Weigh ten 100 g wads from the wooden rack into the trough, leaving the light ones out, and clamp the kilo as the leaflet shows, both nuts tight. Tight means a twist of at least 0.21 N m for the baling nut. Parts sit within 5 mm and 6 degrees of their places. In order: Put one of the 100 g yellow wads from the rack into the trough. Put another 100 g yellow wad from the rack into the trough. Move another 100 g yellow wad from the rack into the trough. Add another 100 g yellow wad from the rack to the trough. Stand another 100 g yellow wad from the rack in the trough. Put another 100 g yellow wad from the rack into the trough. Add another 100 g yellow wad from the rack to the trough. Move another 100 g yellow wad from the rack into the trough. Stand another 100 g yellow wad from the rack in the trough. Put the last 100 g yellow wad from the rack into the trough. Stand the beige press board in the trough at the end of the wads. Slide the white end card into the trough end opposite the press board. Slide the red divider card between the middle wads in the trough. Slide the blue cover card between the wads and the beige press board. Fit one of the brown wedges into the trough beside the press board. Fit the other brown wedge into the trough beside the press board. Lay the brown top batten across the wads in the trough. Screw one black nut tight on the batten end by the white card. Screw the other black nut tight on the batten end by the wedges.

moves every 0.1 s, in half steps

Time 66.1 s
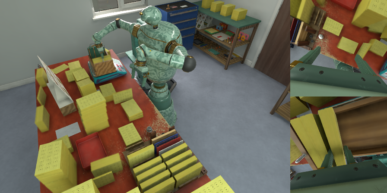C543 R384731644508599491460511591033e429667701 L480691490481597486440500580110e557644469

R510426482508500507500
R521424458513502511500
R528438438513506513500
R535458430508512513500
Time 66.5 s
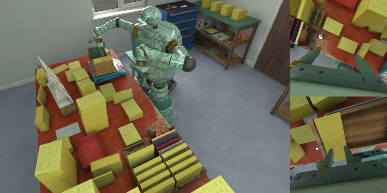C543 R387716636500600498462502592033e426663698 L480691490481597486440500580110e557644469

R541476425502518513500
R546488423497520514500
R546494421495522513500
R546494421495522513500
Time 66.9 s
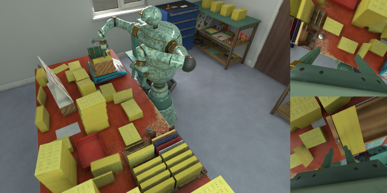C543 R396713619489599499476498597033e419658690 L480690490481597485440500580110e557644469

R545494420495522513500e460456433
R546494421495522513500
R546494421495522513500
R543494426496520511500
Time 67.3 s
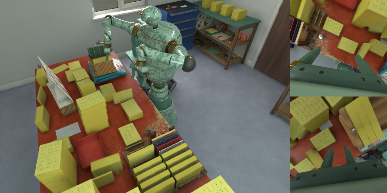C543 R406711602478598500492499600033e410648674 L480690490481597485440500580110e557644469

R526496454496512505500
R510498484497504501500
R502500501
hold
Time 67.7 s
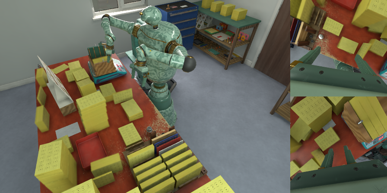C543 R409711596475597499498500600033e407644666 L480690490481597486440500580110e557644469

hold
B501501502
B504504507
B507508513
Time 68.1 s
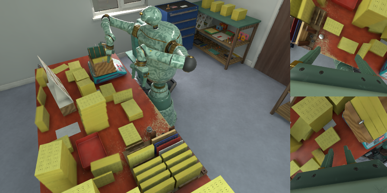C543 R409711595476597499497500600033e407645664 L481690490481597485439500580110e558644468

B509511518
B512514522
B514517527
B516519532
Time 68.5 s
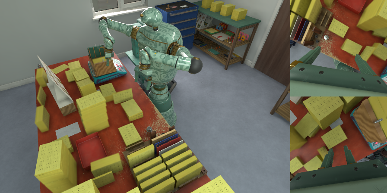C543 R410711579476597497490500600033e403645648 L488690479482597484434500575110e567644463

B519522537
B521525541
B522527544
B524529547
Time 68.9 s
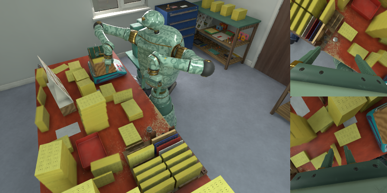C543 R412711555476597495480500598033e397645620 L501691463484597482427500568110e582644455

B526531550
B526533552
B527534554
B528535556
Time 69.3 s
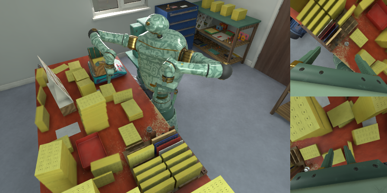C543 R422711516478597491463500593033e396645581 L525691441487597480416500554110e604644448

B529535557
B529535557
B528536557
B528536557
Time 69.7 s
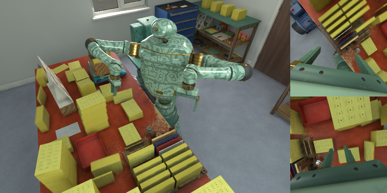C543 R435711484479597488450500586033e401645539 L548691425490597478409500541110e629644444

B528535556
B527533554
B526532552
B525531550
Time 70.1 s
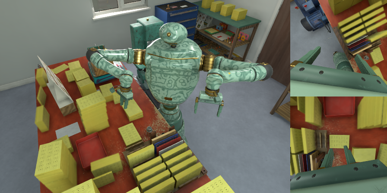C543 R459711448482597484435500576033e413645501 L581691412494597477403500523110e654644444

B524529547
B522527543
B521524540
B519522536
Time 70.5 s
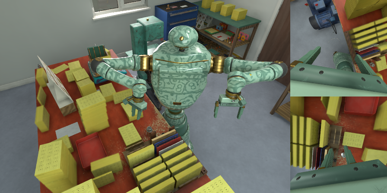C543 R479711425484597482425500566033e427645471 L605691405497597476401500510110e673644447

B516519531
B514516527
B511514522
B509511517
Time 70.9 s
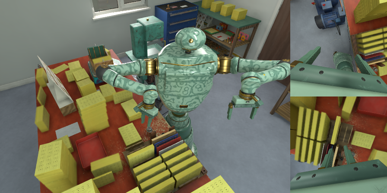C543 R494711412486597481420500560033e437645454 L621691403499597476400500502110e685644451

B506507512
B503504507
hold
hold
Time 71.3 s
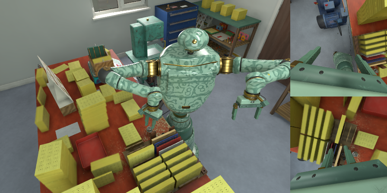C543 R498711409486597480418500558033e441645449 L626691403500597476400500499110e688644452

hold
hold
R498526474504510495505
R497554448507522492500
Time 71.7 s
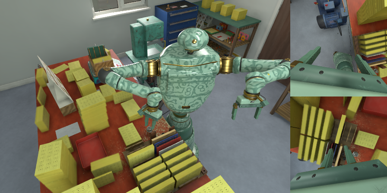C543 R498711408486597480419500558034e441646448 L625691403500597476400500499110e688644452

R497568435510526491500
R497566435508526490500
R496564437508526490500
R496564437506526489500
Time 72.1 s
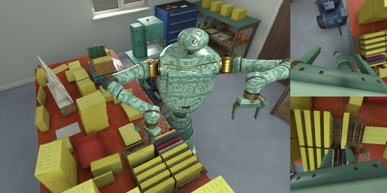C543 R497726395490599490432501573038e446653440 L625691403500597476400500499110e688644452

R497566435506526489500
R498566434508526490500
R498564434508526490500
R498560440505524491500
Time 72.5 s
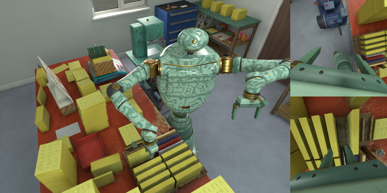C543 R496742379497600499450500586038e454661431 L625691403500597476400500499110e688644452

R498538463502516494500
R500512487
hold
hold
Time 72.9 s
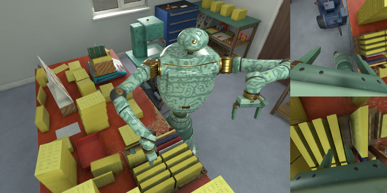C543 R496747375500600500456500590038e457665429 L625690403500597476400500499110e688644452

hold
hold
hold
R503498499
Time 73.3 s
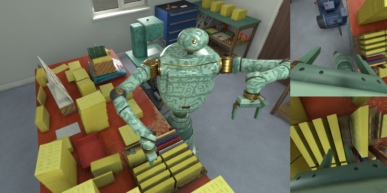C543 R496747374500600500456500590038e457665429 L625691403500597476400500499110e688644452

hold
hold
hold
hold
R501538504
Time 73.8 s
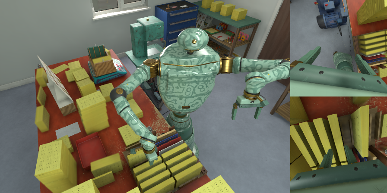C543 R496747374500600500456500590038e457665429 L625691403500597476400500499110e688644452

R500574506
R499574504
R499552502
R499526502
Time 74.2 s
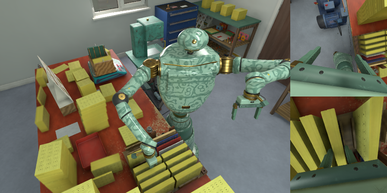C543 R496761375500600500456500590038e459673428 L625691403500597476400500499110e688644452

hold
R500500500
R500500500500500500484
hold
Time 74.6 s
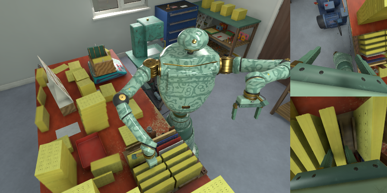C543 R496762375500600500456500590029e460673428 L625691403500597476400500499110e688644452

hold
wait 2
R499498502500500500497
R499494502
R500472500
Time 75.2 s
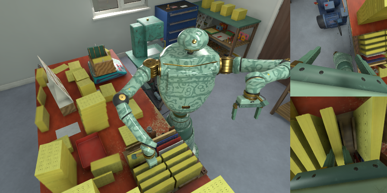C543 R496762375500600500456500590024e459673428 L625691403500597476400500499110e688644452

R500446500
R500426500
R500416500
R502404501e489442509
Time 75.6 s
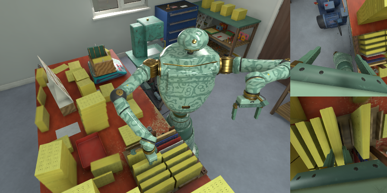C543 R496747375500600500456500590024e456666429 L625691403500597476400500499110e688644452

R501396503
R499392504
R501392511500498500500
R502404526499490502500
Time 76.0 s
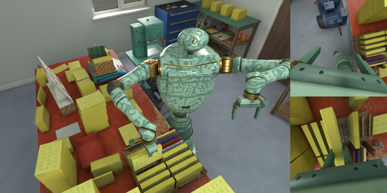C543 R496725376500600499455501589024e454653432 L625691403500597476400500499110e688644452

R501416545499480502500
R502426560499476502500
R502430566499474504500
R504432567499474504500
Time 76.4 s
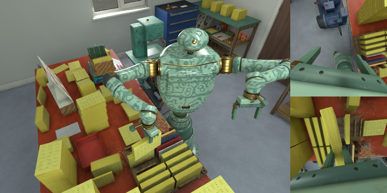C543 R497708387498600497441501581024e448645440 L625691403500597476400500499110e688644452

R504432567499474504500
R504432569499472504500
R504432569499472504500
R504432569499474504500
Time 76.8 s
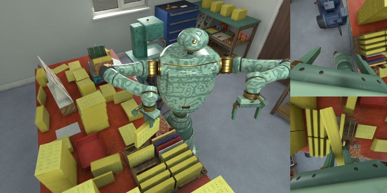C543 R498694402497600494426501567024e443639449 L625691403500597476400500499110e688644452

R504436563499476504500
R503460541501484503500
hold
hold
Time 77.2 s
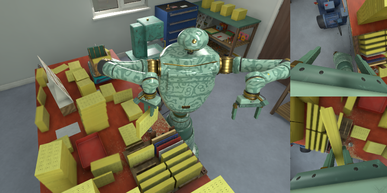C543 R498685410496600493419500558024e441635454 L625690403500597476400500499110e688644452

hold
hold
B495497493
B487493481
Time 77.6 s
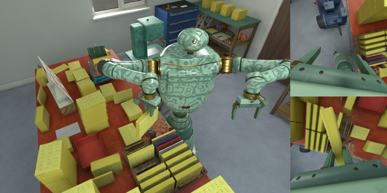C543 R497685411495600494419500559024e440635456 L625691403500597476400500500110e687644452

B479489467
B470484455
B463481445
R498498506498500499500 B458479438
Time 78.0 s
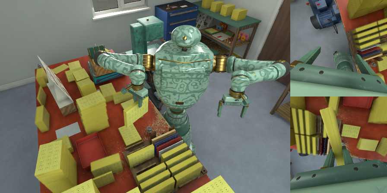C543 R479685433495600495427500569024e429635484 L604691408497597476401500513110e673644449

B455478433
B454477432
B456478434
R502498501 B460479439
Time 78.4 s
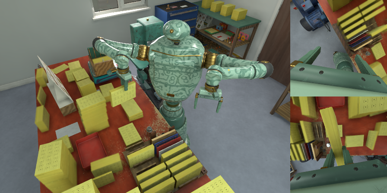C543 R458685471494600495442500582024e418636532 L575690422492597477405500532110e651644448

B465482448
R503498497 B472485459
B481489471
B490494484
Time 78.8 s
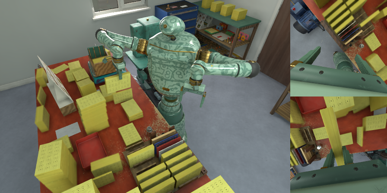C543 R449685496493600496453501588024e417636562 L559690434490597478410500543110e637644449

B495497492
B495493489
B492486480
B488480470
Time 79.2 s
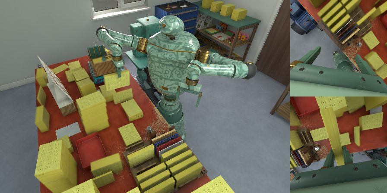C543 R446685502493600497456500590024e415635572 L554691436488597479412499547110e630644450

B484475461
B480470454
B477466448
B476464444
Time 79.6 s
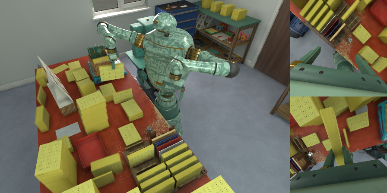C543 R432685533493600498470500595024e412635603 L529691451486597481419500559110e609644453

B475462441
B475462441
B476464444
B478467449
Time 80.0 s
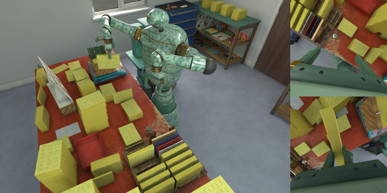C543 R420685572493600499487500599024e414636643 L502690474483597483431500572110e581644461

B480471455
B484476463
B488481472
B493488482
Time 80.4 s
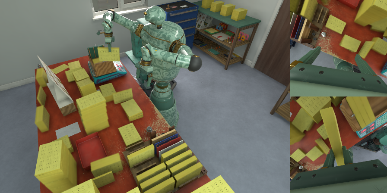C543 R418685598492600499498501600024e419636670 L488690491481597485440500580110e565644470

B497495492
hold
hold
hold
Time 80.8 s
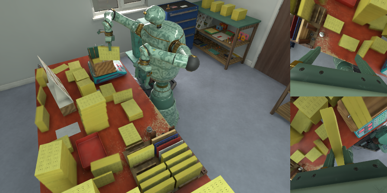C543 R418685600492600500500500600024e420636673 L486691493480597486441500581110e563644471

hold
hold
hold
R474504525499484502500
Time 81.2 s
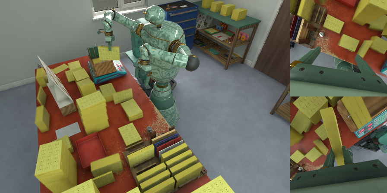C543 R417685600492600500500500600024e420635673 L486691493480597486441500581110e563644471

R446512553500470506500
R435516566500466506500
R434514564500464506500
R435514560500464506500
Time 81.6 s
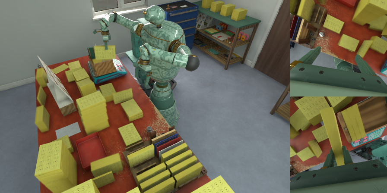C543 R405688613489599497475500597024e422646684 L486690493480597486441500581110e563644471

R440512558501466509500
R462506538500478506500
R487502514
hold
